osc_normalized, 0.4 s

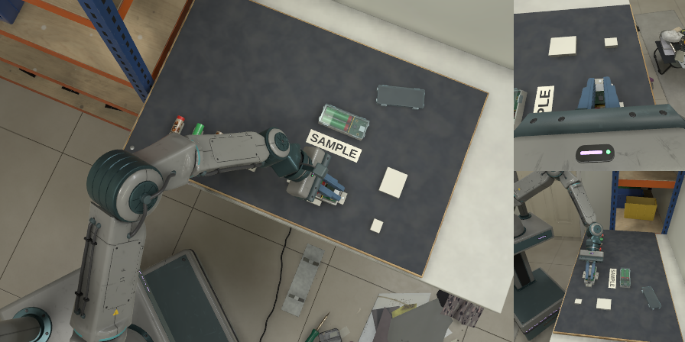R 647 109 55, 48 -60 -64, -77 -64 3, 13. Camera 397 20 1347, 9 16 -98, 89 -46 0

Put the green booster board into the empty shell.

[0.002, -0.002, -0.061, 0.000, 0.000, 0.001, 0.86]
